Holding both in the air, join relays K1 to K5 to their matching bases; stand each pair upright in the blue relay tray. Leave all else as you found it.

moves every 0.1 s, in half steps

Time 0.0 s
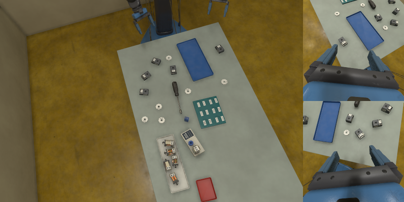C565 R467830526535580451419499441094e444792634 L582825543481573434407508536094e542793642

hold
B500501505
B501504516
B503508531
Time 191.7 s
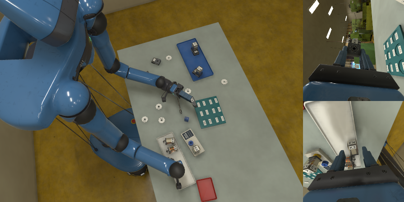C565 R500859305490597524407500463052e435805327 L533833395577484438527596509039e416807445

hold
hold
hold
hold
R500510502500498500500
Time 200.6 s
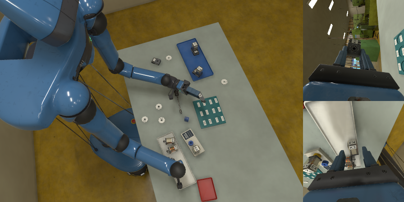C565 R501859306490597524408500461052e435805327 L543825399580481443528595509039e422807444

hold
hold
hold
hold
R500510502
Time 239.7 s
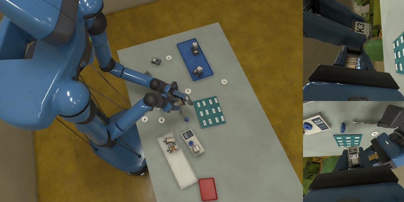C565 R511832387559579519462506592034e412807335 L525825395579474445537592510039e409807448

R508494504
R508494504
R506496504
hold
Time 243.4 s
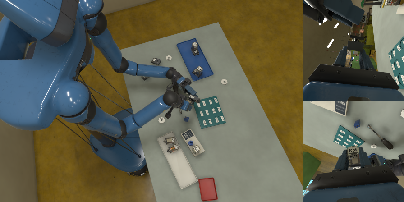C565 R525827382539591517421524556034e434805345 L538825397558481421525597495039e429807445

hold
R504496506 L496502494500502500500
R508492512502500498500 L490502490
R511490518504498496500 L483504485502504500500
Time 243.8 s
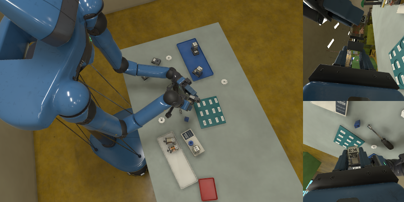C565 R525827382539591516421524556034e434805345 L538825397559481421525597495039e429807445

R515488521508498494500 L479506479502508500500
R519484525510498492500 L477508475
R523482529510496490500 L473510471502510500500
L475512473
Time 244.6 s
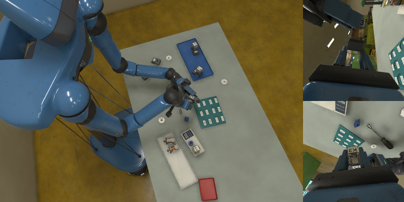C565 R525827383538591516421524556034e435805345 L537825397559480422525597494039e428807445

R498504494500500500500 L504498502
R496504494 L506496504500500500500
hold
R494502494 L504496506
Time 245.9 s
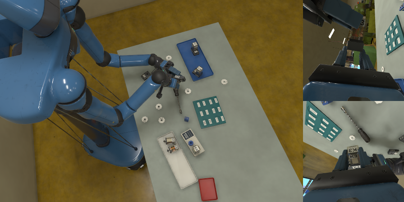C565 R506827420535590525410524537034e427805361 L514825436574480436526597500039e402807457

B462517571
B463516569
B467515563
B471513554
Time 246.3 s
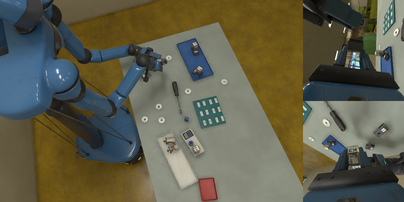C565 R482827449529590531405524518034e417805375 L487825466586480453525597506039e372807464

B477511543
B485508529
B493504515
B500502509
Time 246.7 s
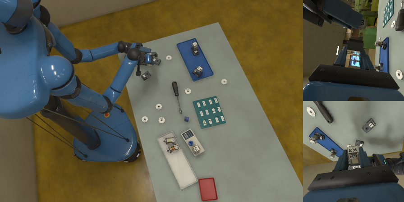C565 R471827458526590534404524510034e411805380 L475825476589480459525597508039e358807465

B508503515
B516505528
B522508542
B527512553
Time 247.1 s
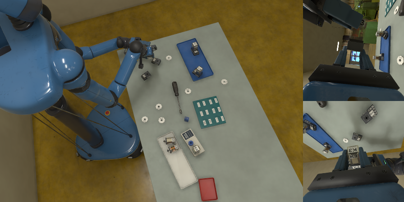C565 R471827475522590537403524501034e417805390 L473825493593481469524597510039e357807469

B531513559
B532513562
B531513561
B529512557
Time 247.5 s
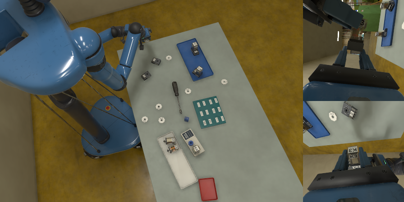C565 R466828505516591539404524484034e428805414 L465825523597481485521597514039e353807481

B525510549
B519507538
B512505524
B505502510
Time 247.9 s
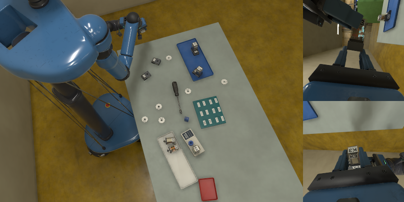C565 R458828526511591541407524473034e432805429 L455826543598481497520597516039e350807487

hold
hold
R499498496500500500500 L500498497500500500500 B500500500
R498500501500500500500 L500500503500500500515
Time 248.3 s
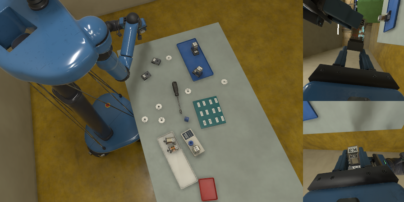C565 R458827524511590541407524473034e432805430 L455825542598481496520597516039e350807487

hold
R500500503 L500500503
hold
R500496494 L500498497
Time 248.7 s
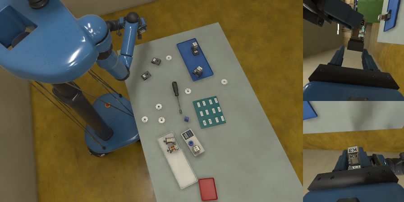C565 R458827525511591541407524473034e432805430 L455825543598481497520597516054e350807487

R502498487 L497498505
R506500479 L494498518498500501500
R519504463496498495500 L492502528493500504500
R530508449488494489500 L494508526486500509500
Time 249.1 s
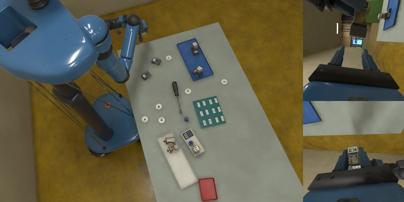C565 R461828519513591539408526471034e431806426 L454825547598482497518598513054e351807489

R544514447481492484500 L501516502478500514500
R558514454476490481500 L509522474472500516500
R566516457473488478500 L512524458469502519500
R568516463475488477500 L513524460470502520510
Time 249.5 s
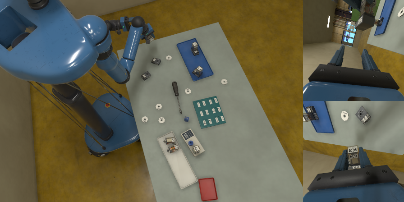C565 R475832509524594524415533458034e432806425 L456830541600495499505599491054e349807485

R571516469475488477500 L513524460470500520500
R571514472473488478500 L513522460469500519500
R569514470473488478500 L512522458469502519500
R569514470475488477500 L512522458469502519500
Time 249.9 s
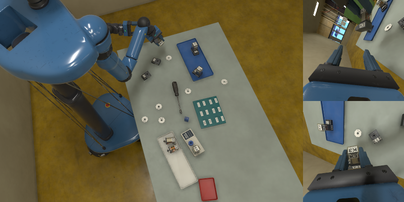C565 R490836502539592508426536443034e435805428 L459835533600509498491594467064e345807481

R572514471475488477500 L512522458469502519500
R571514469475488477500 L512522458469502519500
R571512472475488477500 L511522457469500519500
R569512473475486477500 L511522457469500519500
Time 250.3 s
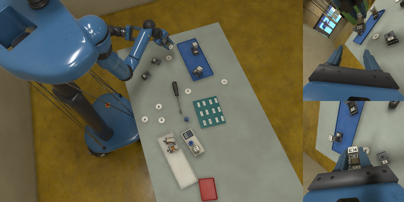C565 R504839496552585497437536432034e437805429 L461840524598520494480583448064e344807479

R571512472475486477500 L511522457467502520500
R571512472475488477500 L511522457467502520500
R571510472475488477500 L511520457470502520500
R569510473475488477500 L511520457470502520500
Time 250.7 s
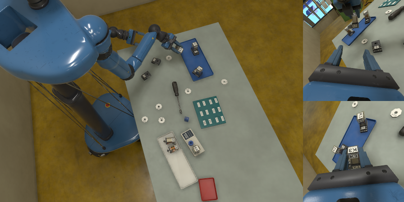C565 R522842490569571486452530418034e439804430 L464845514593533486467561428064e344807480

R570510475475488477500 L511520457469502519500
R569510476473486478500 L512522456469500519500
R569510476473486478500 L512522458469500519500
R569512476475488477500 L512524458469502519500
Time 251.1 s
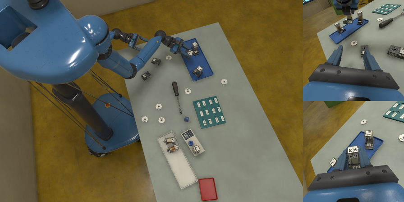C565 R538845484581555480464520409034e442803432 L467850504588541476460537416064e347807481

R567514474475486477500 L512524458469502519500
R566516476475486477500 L512524461469502519500
R561522480475488477500 L512526464470502520500
R554528483476488478500 L512526471473502518500
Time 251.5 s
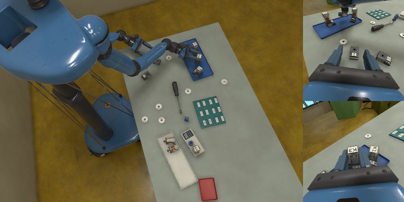C565 R553849479591535479475506403034e448801435 L470856496581546465455510411064e353807483

R537534487481490484500 L510522481481500511500
R517536496488492489500 L505514490488500507500
R506530500495496494500
R501524502 L500498500498500501500
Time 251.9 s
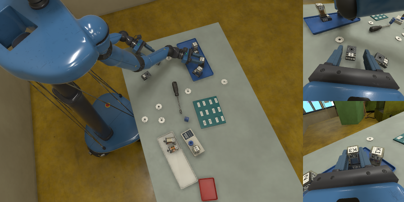C565 R557857478594527481480500402034e454798440 L472859494579547461455500411064e356806485

R498516501
R497508500
hold
hold
hold
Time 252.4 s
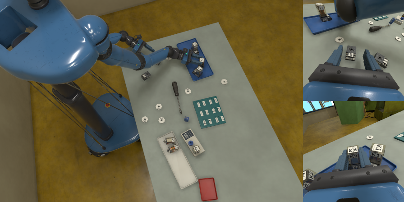C565 R556859478594527481480500402034e456797441 L472859494579547461455500411064e357806485

R500500500499498498516
hold
R500498500500500500500
hold
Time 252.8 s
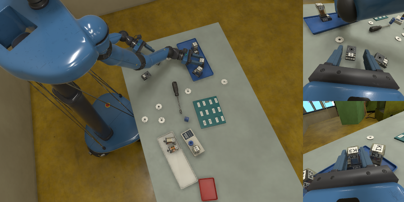C565 R557859478594527481481500402047e456797442 L472859494579547461455500411064e356806485

hold
hold
hold
hold
R494492500
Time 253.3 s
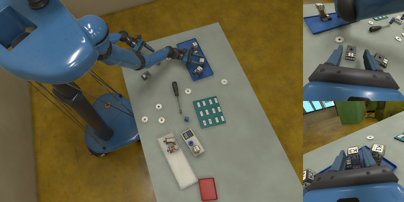C565 R556858478594527481480500402050e456797441 L472859494579547461455500411064e356806485

R486482502500502500493
R472464500502504499500 L499500498
R459450495504510499500
R456456469508520501500
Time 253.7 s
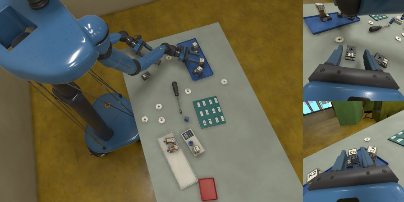C565 R549850477593528477475503403043e448801436 L472859494579547461455500411064e356806485

R459470443511530501500
R465484427514534501500
R471494422516534500500
R474498417514536501500
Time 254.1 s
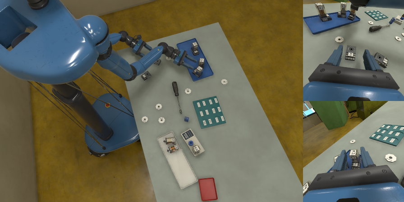C565 R543847463586532460455511412043e442804429 L472859494579547461455500411064e356806485

R474500417513536500500
R474502420513534500500
R474502420514534501500
R474502420514534501500
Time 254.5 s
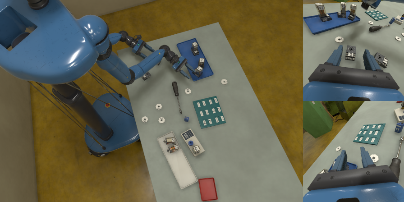C565 R537848445573538443433520428043e440805424 L472859494579547461455500411064e356806485

R473502421514534501500
R473502421514536501500
R473502421514536501500
R472502424513534500500
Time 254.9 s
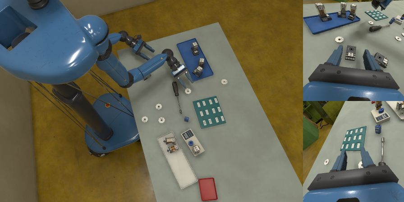C565 R532848427555546431417526451043e438806419 L472859494579547461455500411064e356806485

R472502424511534501500
R472502424514534501500
R472502424514534501500
R471502425514534501500
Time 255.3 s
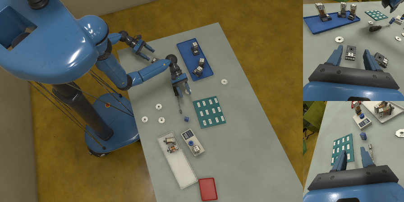C565 R525849408533555424406529480043e436807415 L472859494579547461455500411064e356806485

R472502427514534501500
R472502427514532501500
R472502427514532501500
R471502428513534502500
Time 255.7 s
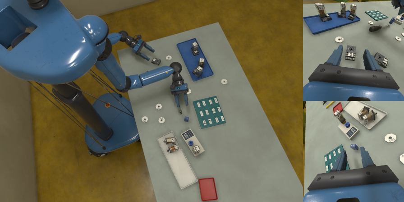C565 R519850391513564424404529508043e435807413 L472859494579547461455500411064e356806485

R471502428513534502500
R473502428513534500500
R473500428513534500500
R473500431514534501500
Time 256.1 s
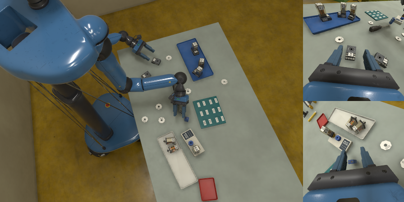C565 R513850375493572431410525535043e437807411 L472859494579547461455500411064e356806485

R473502431514532501500
R473502431514532501500
R473502431513534502500
R473500431513534502500
